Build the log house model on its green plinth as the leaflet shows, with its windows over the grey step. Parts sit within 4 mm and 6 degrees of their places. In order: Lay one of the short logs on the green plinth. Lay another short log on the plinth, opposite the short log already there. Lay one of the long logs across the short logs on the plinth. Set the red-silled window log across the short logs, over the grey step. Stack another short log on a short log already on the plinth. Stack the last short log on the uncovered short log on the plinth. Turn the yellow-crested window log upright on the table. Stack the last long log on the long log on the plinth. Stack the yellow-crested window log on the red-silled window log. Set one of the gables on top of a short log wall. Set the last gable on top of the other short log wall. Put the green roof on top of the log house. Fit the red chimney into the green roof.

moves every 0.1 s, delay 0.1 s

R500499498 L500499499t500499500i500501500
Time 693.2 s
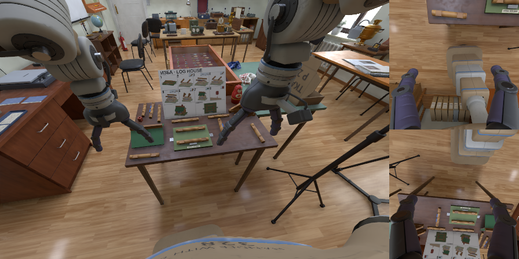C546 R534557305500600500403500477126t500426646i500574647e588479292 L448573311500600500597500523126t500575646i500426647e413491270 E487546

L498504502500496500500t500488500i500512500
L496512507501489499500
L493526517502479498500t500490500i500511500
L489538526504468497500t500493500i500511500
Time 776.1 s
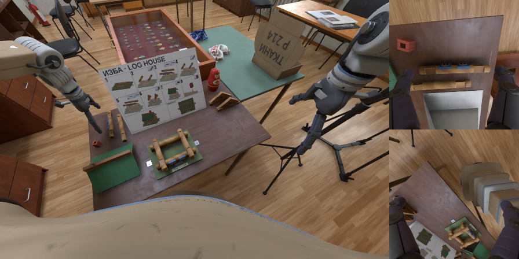C557 R574574308500600500476500403126t500410636i500588638e612486271 L386621347500600500459500591126t500580643i500420643e387527297 E505557

L506497493500507500500t500488503i500514503
L511495486500516500500t500487503
L518493478500528499500i500509502
L525492471499537499500t500497501i500514501
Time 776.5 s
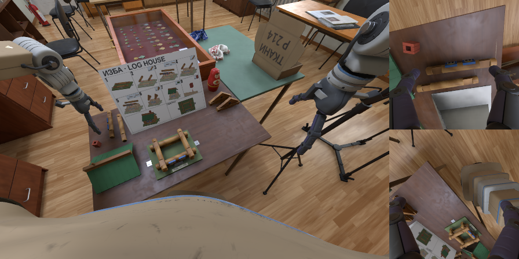C557 R574574307500600500476500403126t500410636i500588638e612486271 L389620343500600500475500597121t500569646i500432646e385526295 E505557

L529491468499542499500i500513500
L531493469500544499500t500492500i500512500
L532496473500545499500t500491500i500512500
L533499479500545499500t500491499i500512500
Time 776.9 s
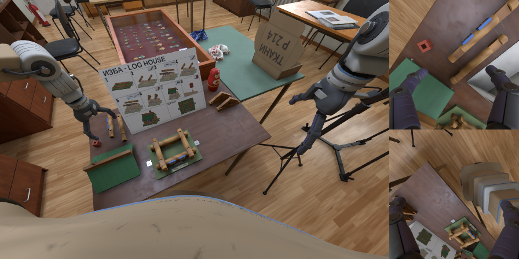C557 R574574308500600500476500403126t500410636i500588638e612486271 L402617331501600499538500592101t500562647i500445646e379521290 E505557

L531505487500543500500t500492500i500512500
L527511494501539500500t500492500i500512500
L520516497501529500500t500492500i500505500e512514512
L511516499500516500500t500492500i500505500
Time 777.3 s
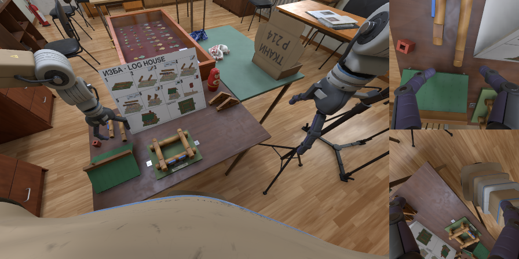C557 R574574308500600500476500403126t500410636i500588638e612486271 L414621327500600500585500553075t500552646i500460647e382521293 E505557

L504510499500507500500t500491500i500504500
L501503499t500491500
Lt500491500i500502500
Lt500499499i500506499
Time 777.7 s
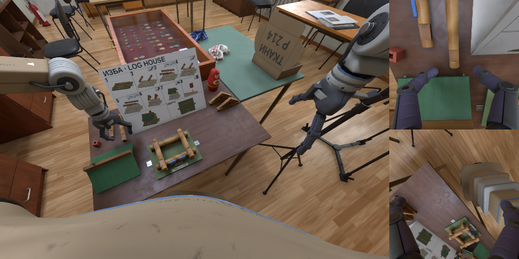C557 R574574308500600500476500403126t500410636i500588638e612486271 L416625327500600500590500544060t500541646i500464647e384525295 E505557

Lt500497500i500501500
Li500499500
hold
L499499499
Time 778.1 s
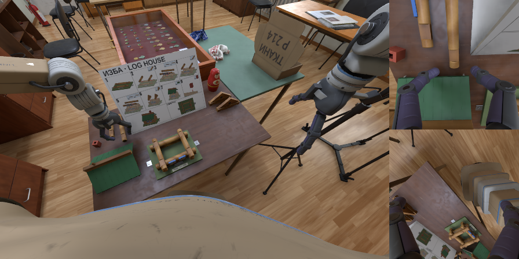C557 R574574308500600500476500403126t500410636i500588638e612486271 L416625327500600500590500545055t500537646i500465646e384525295 E505557

hold
hold
hold
L501505499t500495500i500505500
L501512499
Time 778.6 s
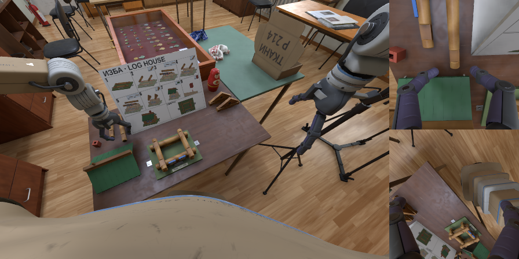C557 R574574308500600500476500403126t500410636i500588638e612486271 L416625327500600500589500545055t500536646i500465646e384525295 E505557

L501515499t500495500i500505500
L501514499t500495500i500505500
L500511499t500495500i500505500
L500507499t500495500i500505500
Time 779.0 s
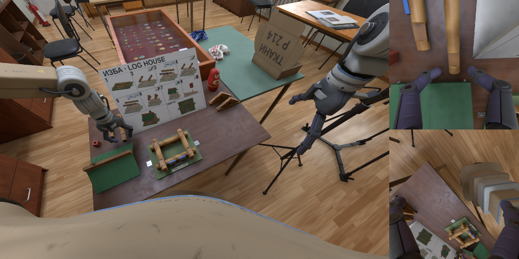C557 R574574308500600500476500403126t500410636i500588638e612486271 L416632327500600500589500545044t500530646i500470646e385529296 E505557

L500503499t500495500i500505500
Lt500495500i500505500
Lt500495500i500505500
Lt500495500i500505500
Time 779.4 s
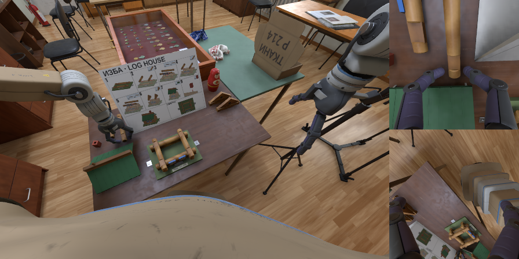C557 R574574308500600500476500403126t500410636i500588638e612486271 L416634327500600500589500545031t500523646i500476646e386530297 E505557

Lt500495500i500504500
Lt500495500i500504500
Lt500495500i500504500
Lt500499500i500501500
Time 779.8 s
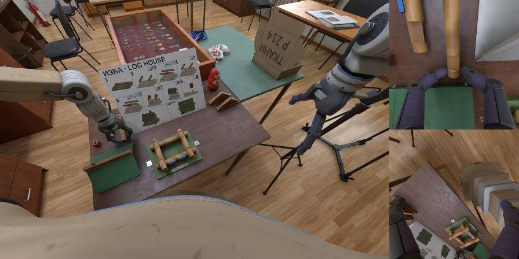C557 R574574308500600500476500403126t500410636i500588638e612486271 L416634327500600500589500545020t500517646i500481646e386530296 E505557

L501497499t500490496i500515495
L501491499t500480490i500529486
L500482496500501500500t500473485i500538477
L498469485500503499500i500537478
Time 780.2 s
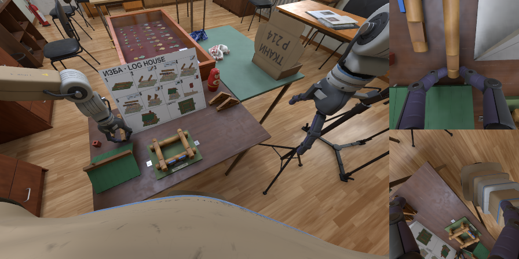C557 R574574308500600500476500403126t500410636i500588638e612486271 L416633327500600500589500545016t500515646i500483646e386530296 E505557

L497458473499506498500t500474486i500538478
L498454461499509498500
L501457454498512498500
L510461453498519498500
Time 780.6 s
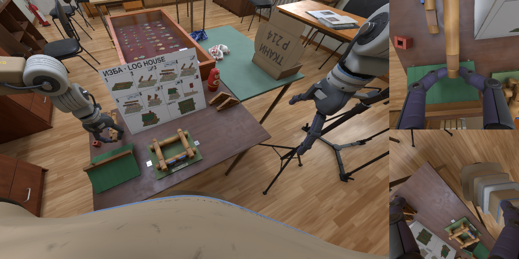C557 R574574308500600500476500403126t500410636i500588638e612486271 L415617316502600500593498537014t500514645i500483646e377522287 E505557

L521467460497526498500e499482495
L533479481496535498500e520482519
L544492503496541499500e538485539
L549501515498543499500e549492544
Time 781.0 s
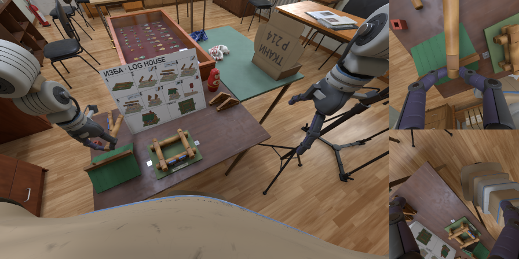C557 R574574308500600500476500403126t500410636i500588638e612486272 L424604302504600496600496499014t500514645i500483646e376515285 E505557

L548504517501544499500e550495538
L546506516504544499500
L542508513505542499500
L533513508505536499500
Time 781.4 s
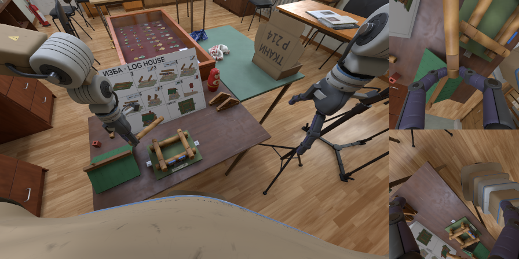C557 R574574308500600500476500403126t500410636i500588638e612486271 L444606309501600494579496439014t500514645i500483646e397512302 E505557

L521517505505528499500
L509515502503516499500
L502511500
L499505499501501499500
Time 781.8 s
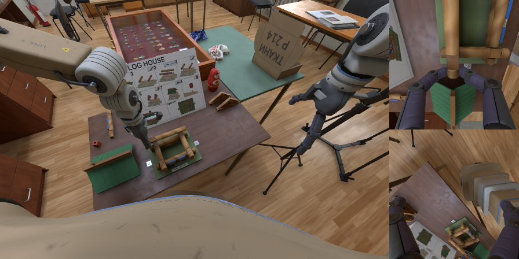C557 R574574308500600500476500403126t500410636i500588638e612486271 L454613312500600499547500411014t500514645i500483646e408516308 E505557

L499501499
hold
hold
hold
hold
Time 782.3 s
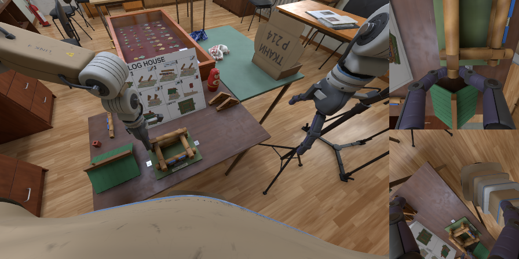C557 R574574308500600500476500403126t500410636i500588638e612486271 L454614312500600500546500411014t500514645i500483646e408517308 E505557

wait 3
L499499498501500498500
L499499498502500496500
L499500498502500495500
L499501498502500496500
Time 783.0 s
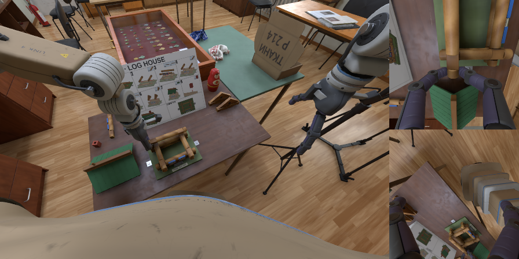C557 R574574308499600500476500403126t500410636i500588638e612486271 L454615312504600502546500411014t500514645i500483646e406518307 E505557

L499503498
L500505499501500499500
L500506499
L500506499
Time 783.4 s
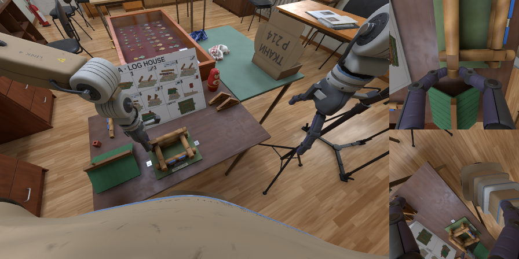C557 R574574308500600500476500403126t500410636i500588638e612486271 L454617312507600504546500411014t500514645i500483646e403520306 E505557

L500505499
L500505499
L500504499
L500502499
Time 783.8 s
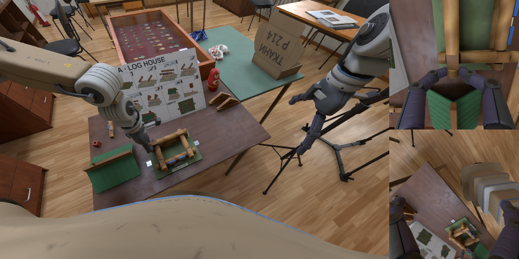C557 R574574308500600500476500403126t500410636i500588638e612486271 L454620312507600504546500411014t500514645i500483646e403522307 E505557

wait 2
L500499499
hold
Lt500481491i500530485
Lt500493497i500511496
Lt500501500i500499500
